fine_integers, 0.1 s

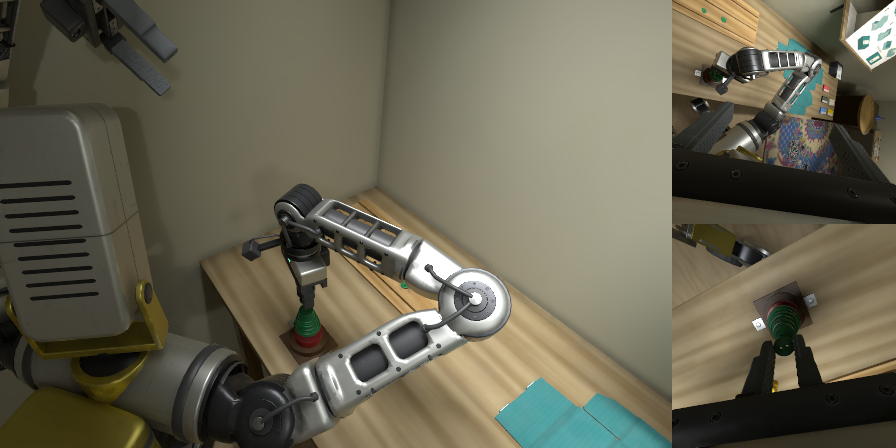R 296 -174 145, 0 0 -100, 76 65 0, 22. L 226 -43 581, 1 -71 -70, -54 -60 59, 110. Base. Camera -180 -378 754, 73 22 -64, 29 -96 0
29590,-17419,14512,-13212,-28489,-8,2212,22642,-4349,58076,22774,-6591,2895,11000,0,0,0

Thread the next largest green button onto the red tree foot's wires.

29588,-17420,13612,-13206,-28496,-25,1622,22623,-4348,58079,22775,-6596,2899,11000,0,6,0
